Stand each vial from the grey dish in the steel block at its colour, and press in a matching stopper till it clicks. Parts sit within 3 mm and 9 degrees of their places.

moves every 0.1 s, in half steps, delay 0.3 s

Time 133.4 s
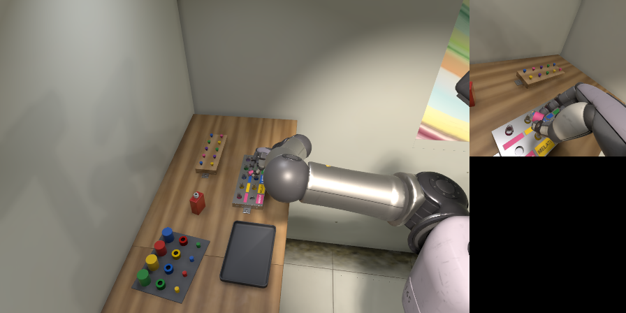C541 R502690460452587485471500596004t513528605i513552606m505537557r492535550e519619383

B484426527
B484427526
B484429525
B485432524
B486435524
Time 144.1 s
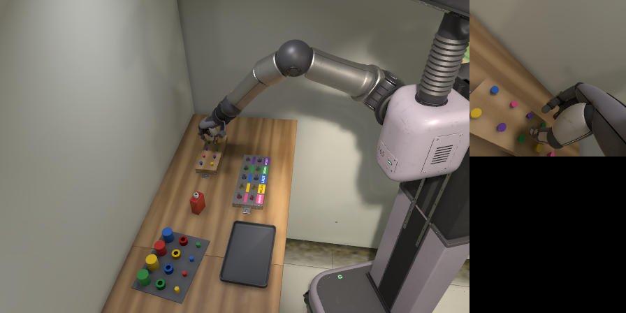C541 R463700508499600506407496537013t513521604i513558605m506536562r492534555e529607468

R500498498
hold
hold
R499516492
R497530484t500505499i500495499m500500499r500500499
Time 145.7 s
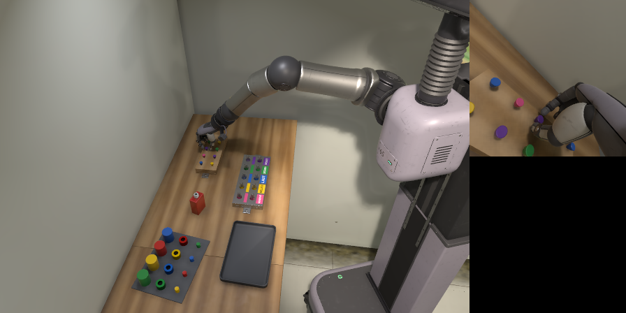C541 R460710509495600501405495531006t513526604i513553605m505536561r492534554e526616469

Rt500504500i501495500
Rt500505500i501493500
Rt500504498i501494498
Rt500508497i501491496m500500498r500500498
Rm500500497
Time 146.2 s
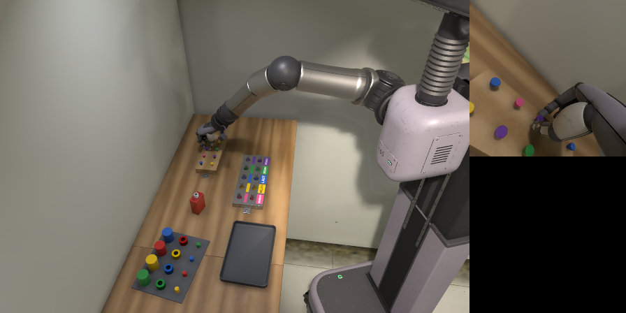C541 R460710509495600501405495531002t513528605i513550606m505537562r492534555e526616469

Rt501510497i502491497r500500497
Rt501509498m500500497
Ri501491498m500500497r500500498
hold
Rm500500497r500500498
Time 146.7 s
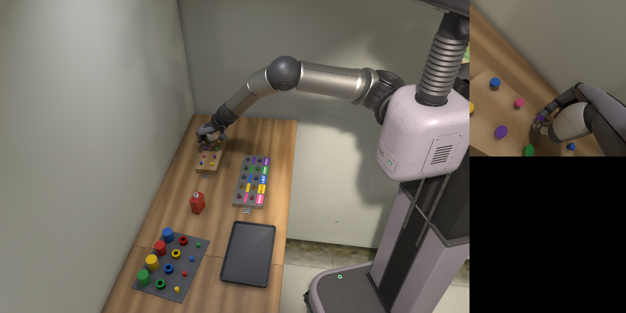C541 R460710509495600501405495531001t513529604i514548606m505537559r492534553e526616469

hold
R502496498
R502488498m500501498r500501498
R502476500
R502462500
R506452499
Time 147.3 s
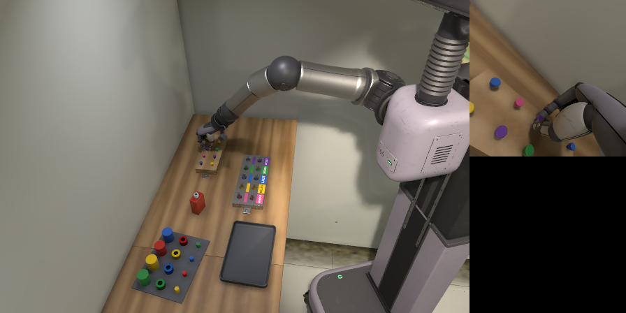C541 R460710509495600501405495531001t513529605i513548606m506537555r492534550e526616469

R523444492
R546442482
R576450468
R602462459e534454417
R620476456e536468404
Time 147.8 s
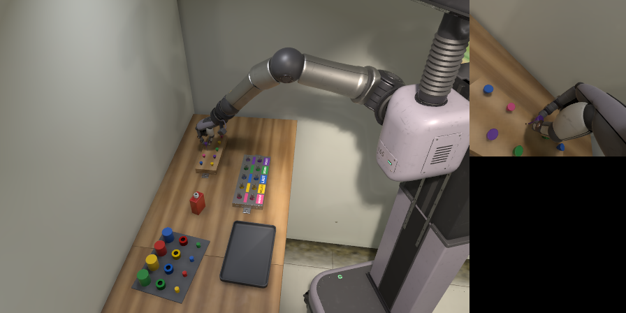C541 R461702509495600501405495531002t513529605i513548606m506538554r492535549e529607468

R626488455
R622500456e532480429
R611508460e528480454
R594518467e518484476
R573524475e508492490
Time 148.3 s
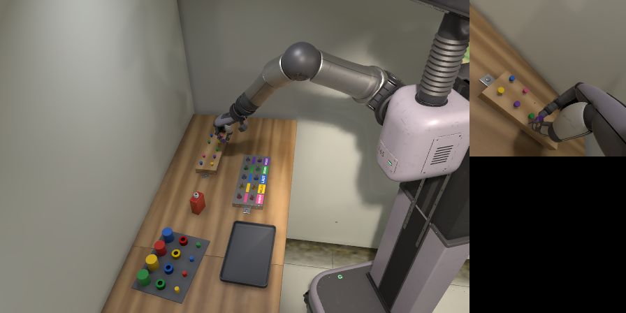C541 R482696501495600501405495531002t513529605i513548606m506538554r492535549e536600450

R546518484e502498498
Re500498502
hold
R502500498
hold
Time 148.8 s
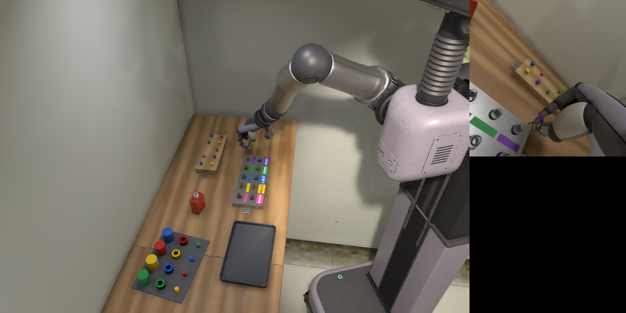C541 R498699495495600501405495531002t513529605i513548606m506538554r492535549e538598447

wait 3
R502500498
Rt502509497r500501499
hold
hold
R499508496
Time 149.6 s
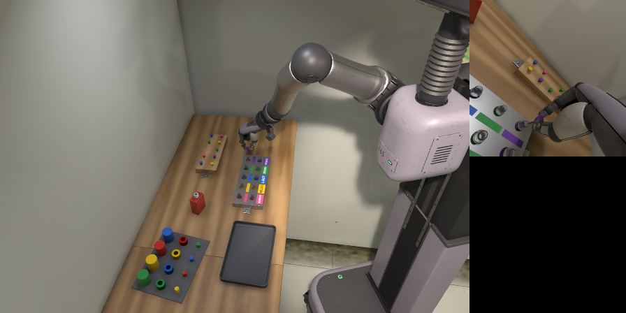C541 R498700495495600501405495531002t513529605i513548606m506538554r492535549e538598447

R499516496e491508508
R499522496e488512512
R500524498e486512515
R502524500e486518511
R502524500
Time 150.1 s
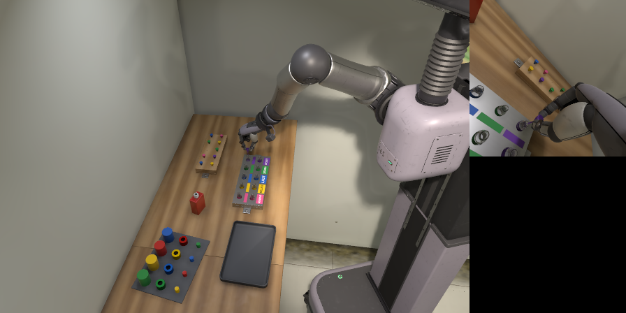C541 R498701495495600501405495531001t514529604i513548606m506538554r492536548e537600448

R502520498
R502516498
hold
hold
hold
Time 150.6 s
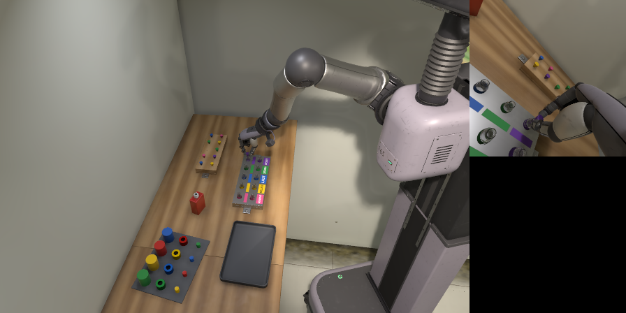C541 R498706495495600501405495531001t514529604i513548606m506538554r492536548e534603449

hold
hold
hold
hold
hold
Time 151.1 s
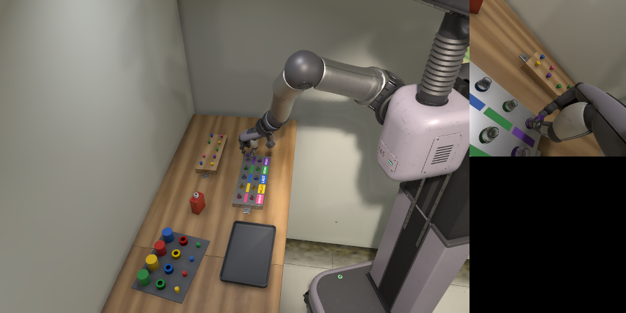C541 R498707495495600501405495531001t514529604i513548606m506538554r492536548e534604449

Rt500508498
hold
R502496498
R500490498
hold
R502494500
hold
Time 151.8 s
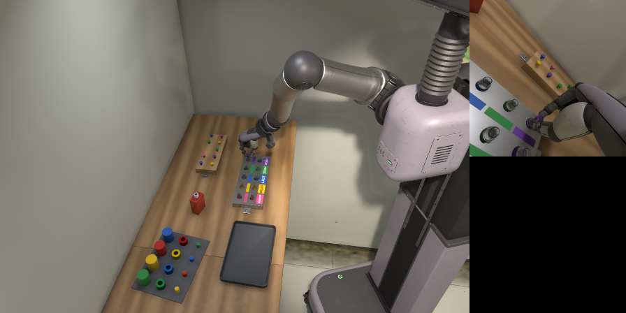C541 R498707495495600501405495531001t514529605i513548606m506538554r492536548e534604449

R502502500
R500504500
R500506500
hold
R502502498
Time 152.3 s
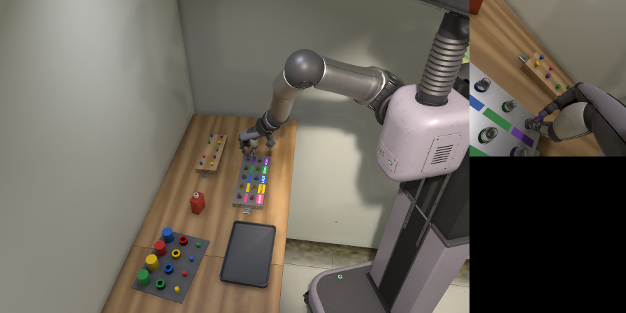C541 R498707495495600501405495531001t514529605i513548606m506538554r492536548e534603449

hold
hold
hold
R502500500
R500504500
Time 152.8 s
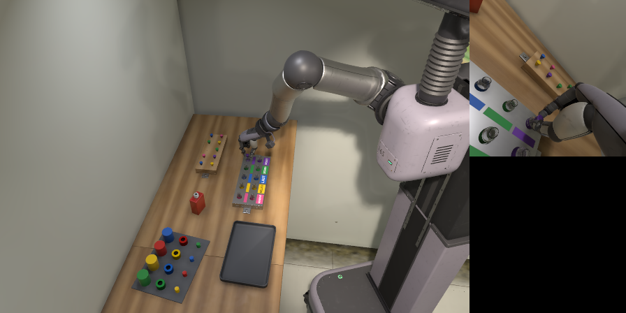C541 R498707495495600501405495531001t514529605i513548606m506538554r492536548e534604449

R500506500
R500506498
R502504498
hold
hold
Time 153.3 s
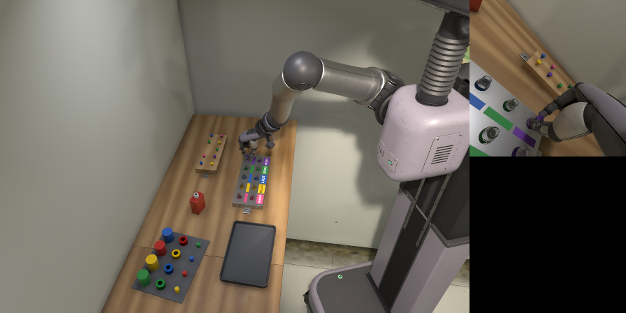C541 R498708495495600501405495531001t514529605i513548606m506538554r492536548e533605449

hold
Rt500504499i501495499
R502500498t499500500i500499500
Rt500498500i500501500
R502498498t500497500i500503500
Rt500496500i499504500
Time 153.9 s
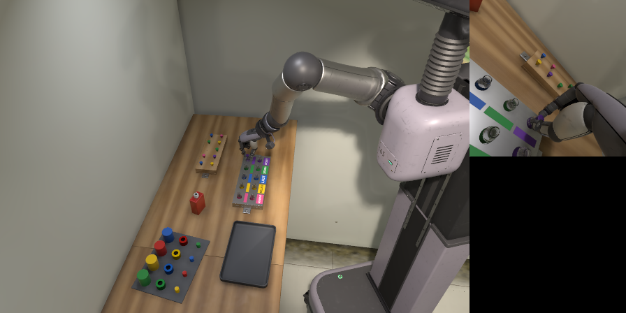C541 R498708495495600501405495531002t513529605i513549606m506538554r492536548e533605449

R500492498t500493500i499509499m500500502r500499502
R500478498500498500500t500496500i500506499m500499503r500499504
R498462500500496500500i500504499r500498505
R479446510500490500500m500498504r500499505
R457438520500486500500m500499504r500499504
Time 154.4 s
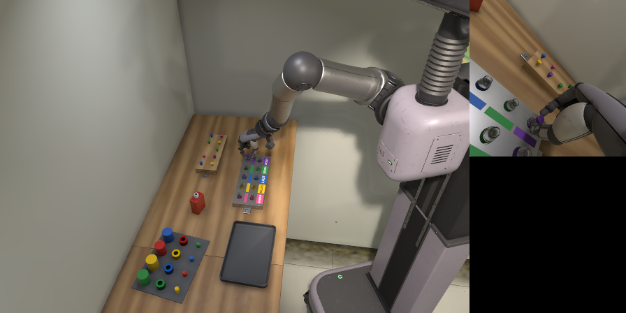C541 R498708495495600501405495531010t513523605i513554606m506538555r492535549e534604449

R423442534500478500500
R400452544500474500500e501470599
R389474550500474500500i500499500m500500502
R391492550502476500500
R412514540502478500500
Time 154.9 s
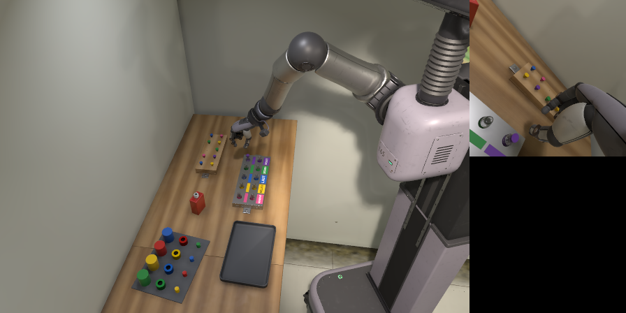C541 R487697499496600500402496520012t513522605i513557605m506536560r492533555e537594461

R438528529502482502500m500501501
R466526516
hold
R496504501
hold
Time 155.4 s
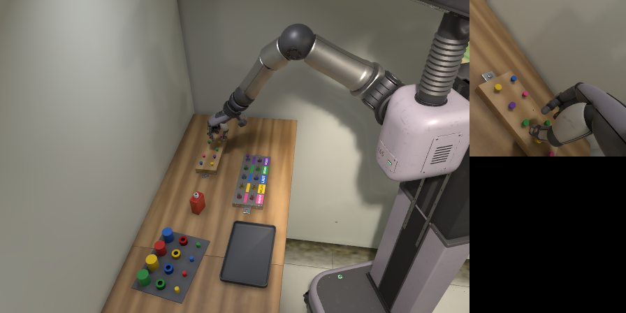C541 R470699507496600500400496506012t513522605i513556605m506536562r492533555e533600477

hold
hold
R502512498t500504499i500497499
R502526498t500508498i501493498m500500498r500501498
R502540498t500503499i500498499m499500500r500501500
R502544498t500505499i500496499m500500499r500500499
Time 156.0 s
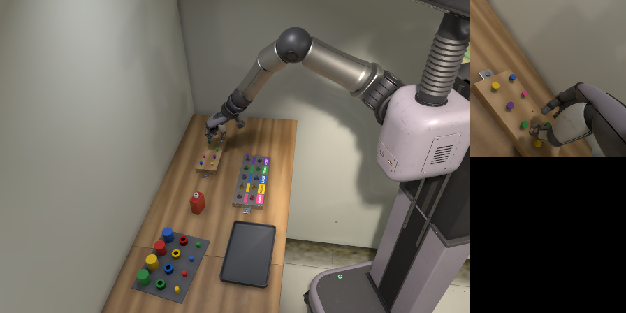C541 R470700508495600500400495506012t513522605i513556605m506537562r492533555e532601478

R502538498t500503499m500500497r500500498
R502530500m500500497
R504518499t499495501i499504501m500500502r500500502
Ri499505502m500500502
Rt499494502i499505502
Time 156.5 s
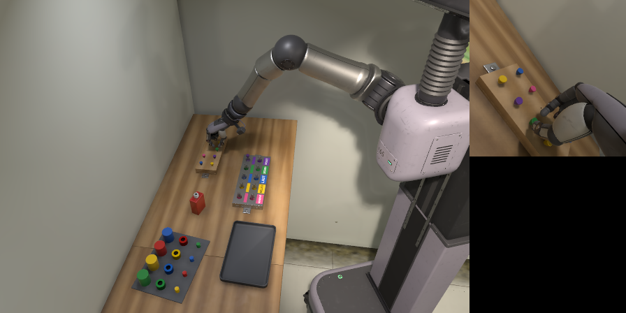C541 R470708507495600500400495506002t513529603i513550604m506537560r492534553e529607477

Ri500502501m500500502
Rt500499500
hold
hold
hold
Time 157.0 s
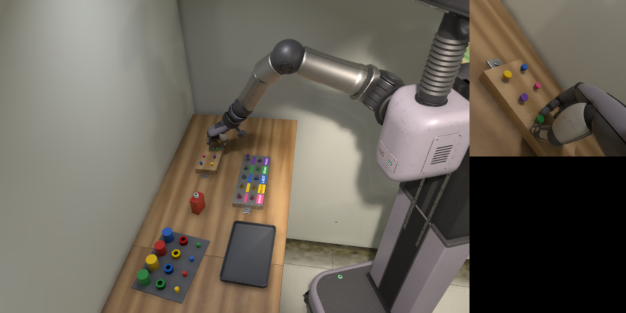C541 R470710507495600500400495506010t512523605i513555606m506536562r492534556e528609477

hold
R502496500
hold
hold
hold
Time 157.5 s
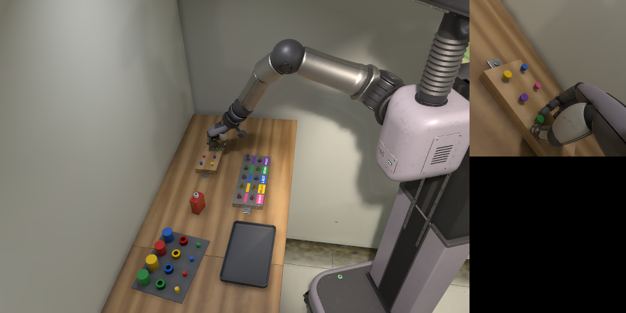C541 R470709508495600500400495506010t512523604i513555606m506536563r492534556e529609477

Rt500504500i500494499
hold
R502498498t500504500i500494500
Rt500504500i500496500
Rt500504500i500496500
Rt501500500i500498500
Rt501504499i501494498m500500498r500500499
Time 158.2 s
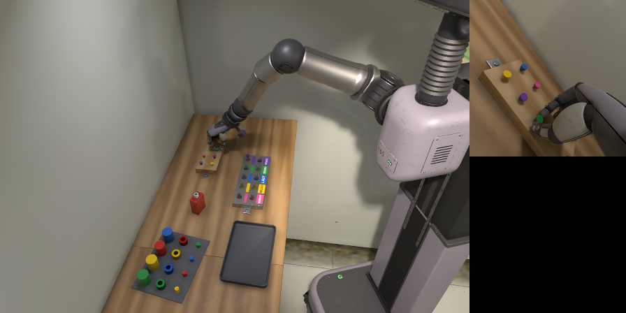C541 R470709508495600500400495506003t512527604i513550606m506536563r492534556e529608477

Rt501506498i501492497m500500497r500500497
Rt501508498i502491497
Rm500500497
Rm500500497r500500498
Rr500500498
